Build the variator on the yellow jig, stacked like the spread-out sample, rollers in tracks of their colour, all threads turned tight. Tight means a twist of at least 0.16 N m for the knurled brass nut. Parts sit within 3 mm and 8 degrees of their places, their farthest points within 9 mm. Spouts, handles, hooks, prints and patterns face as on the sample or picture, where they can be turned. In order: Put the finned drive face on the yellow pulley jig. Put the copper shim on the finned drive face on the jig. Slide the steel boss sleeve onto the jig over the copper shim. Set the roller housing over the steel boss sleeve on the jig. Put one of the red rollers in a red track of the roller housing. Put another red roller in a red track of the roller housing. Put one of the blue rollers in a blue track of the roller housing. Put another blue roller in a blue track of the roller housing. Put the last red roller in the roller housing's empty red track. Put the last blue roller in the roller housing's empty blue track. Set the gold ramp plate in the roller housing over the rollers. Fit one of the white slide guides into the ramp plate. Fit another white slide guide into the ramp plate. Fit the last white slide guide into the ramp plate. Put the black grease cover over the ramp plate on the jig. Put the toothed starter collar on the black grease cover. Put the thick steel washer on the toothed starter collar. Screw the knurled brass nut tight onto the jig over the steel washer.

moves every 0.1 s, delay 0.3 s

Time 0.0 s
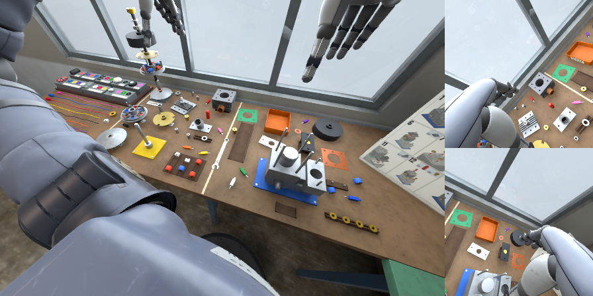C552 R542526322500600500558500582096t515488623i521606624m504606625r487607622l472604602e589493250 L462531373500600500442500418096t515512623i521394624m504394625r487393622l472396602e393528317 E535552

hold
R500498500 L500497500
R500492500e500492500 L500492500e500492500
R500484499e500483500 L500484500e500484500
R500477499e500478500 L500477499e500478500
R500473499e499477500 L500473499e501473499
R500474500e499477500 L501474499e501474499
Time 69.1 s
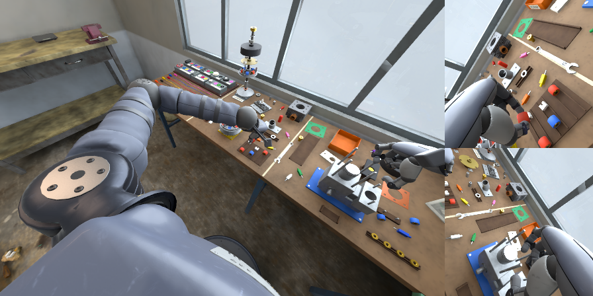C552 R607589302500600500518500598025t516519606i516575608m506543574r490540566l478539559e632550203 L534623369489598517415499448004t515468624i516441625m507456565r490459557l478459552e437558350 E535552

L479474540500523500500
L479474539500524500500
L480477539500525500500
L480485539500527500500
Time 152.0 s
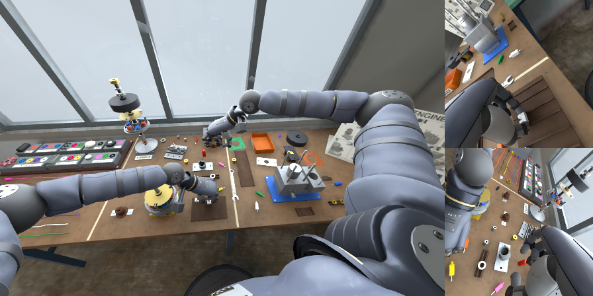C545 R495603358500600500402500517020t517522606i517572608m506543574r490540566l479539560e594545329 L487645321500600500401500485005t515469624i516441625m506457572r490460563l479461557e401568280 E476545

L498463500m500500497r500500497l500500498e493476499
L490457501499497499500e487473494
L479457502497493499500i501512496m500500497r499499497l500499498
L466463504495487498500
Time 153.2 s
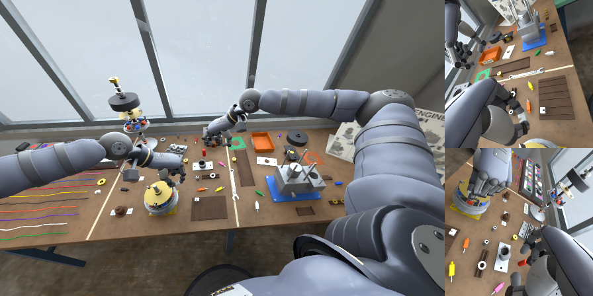C545 R495602358500600500402500517020t517522606i517572608m506543574r490540566l479539560e594545329 L458612324509599487415501448005t515468624i516441626m506455563r490458556l478458551e380548262 E476545

L458512504495483496500
L473527503497489498500e495511490
L488536502e500512501
L497530501
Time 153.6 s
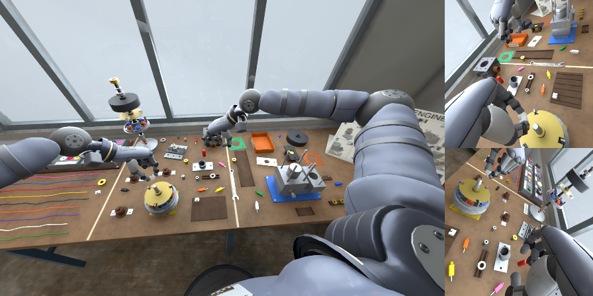C545 R495602359500600500402500517020t517522606i517572608m506543574r490540566l479539560e594545329 L435606326523596482436500423005t515468624i516441626m506455562r490457556l478458551e372549247 E476545

L501519500
L501508500
hold
hold
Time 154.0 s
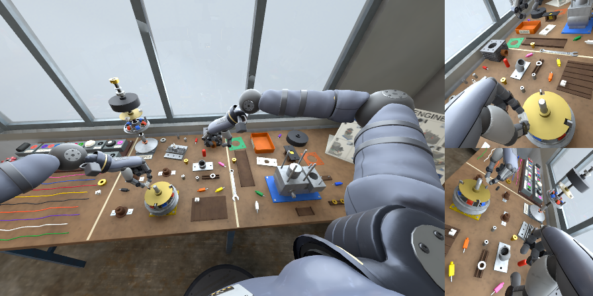C545 R495602358500600500402500517020t517522606i517572608m506543574r490540566l479539560e594545329 L430618327525595481441500419005t515468624i516441626m506455562r490457556l478458551e372553247 E476545

hold
L500500500
hold
L500500499502498503500
L501501498505495506500
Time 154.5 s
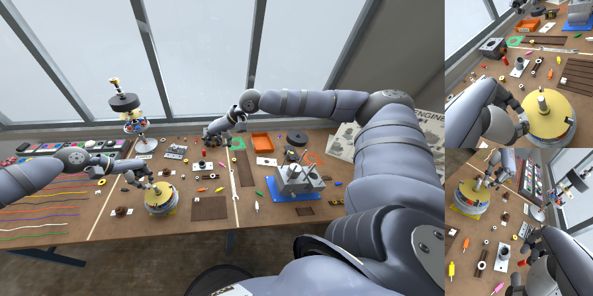C545 R495602359500600500402500517020t517522606i517572608m506543574r490540566l479539560e594545329 L430620327525595481441500419005t515468624i516441626m506455562r490457556l478458551e372554247 E476545

L502501497508492510500
L503502497509490513500e502468501
L503501497510490512500
L503501497508492510500
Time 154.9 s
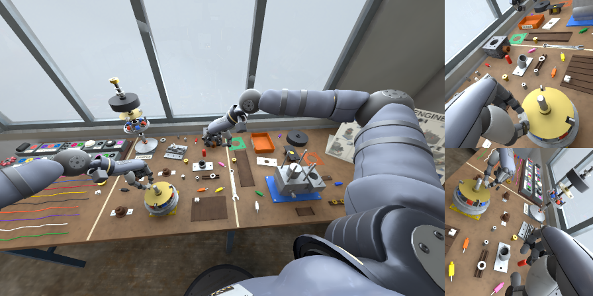C545 R495602359500600500402500517020t517522606i517572608m506543574r490540566l479539560e594545329 L430621327517598489446500416005t515468624i516441626m506455562r490457556l478458551e371550246 E476545

L502501498506495507500e502494502
hold
L499500500501499501500
hold
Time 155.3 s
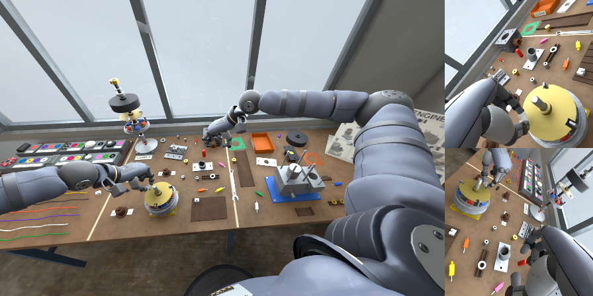C545 R495603359500600500402500517020t517522606i517572608m506543574r490540566l479539560e593545329 L430622326504600501456503410005t515468624i516441626m506455562r490457556l478458551e372542246 E476545

hold
hold
L500500500501501500500
hold
hold
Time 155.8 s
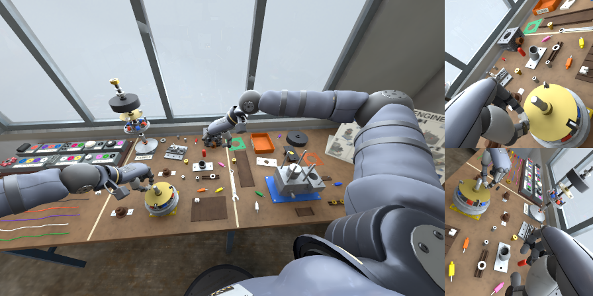C545 R495603359500600500402500517020t517522606i517572608m506543574r490540566l479539560e594545329 L430622326502600503457504410005t515468624i516441626m506455562r490457556l478458551e372542246 E476545

L500500499501500500500
L499500499
hold
hold
